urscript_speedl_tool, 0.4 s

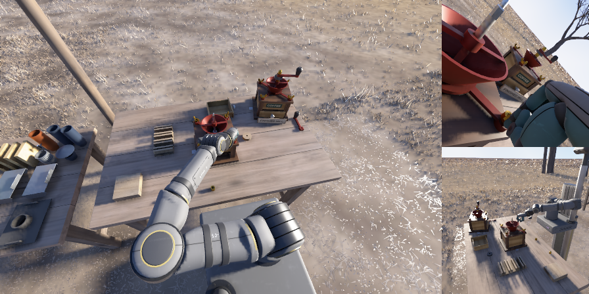R 50 580 450, 15 97 22, 53 -26 81, 0, tips 18 37 68, 14 43 105, 5 37 62. Base. Head -11 54. Camera 1524, 0 81 58, 100 0 0

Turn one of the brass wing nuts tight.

speedl(in_tool([0.025, 0.052, 0.014, 0.00, 0.00, 0.00]), a=5)
rq_move(255)
set_thumb([0.000, 0.000, 0.000])
set_index([0.002, -0.003, -0.001])
set_middle([0.000, 0.000, 0.000])
set_base([0.000, 0.000, 0.000])
set_head([0.00, 0.00])
